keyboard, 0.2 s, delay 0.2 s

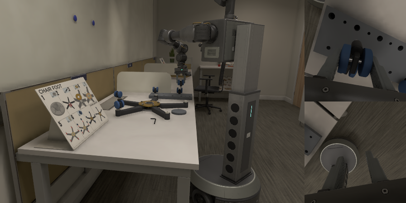R 501 96 2081, 0 100 0, 72 0 69, 38. L 251 281 1893, 0 100 -6, -100 -1 -3, 51. Base. Camera 429, 0 24 97, 100 0 0

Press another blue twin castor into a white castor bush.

R> a1 r1 L> f1 q1 x10 B 0 0 6.8
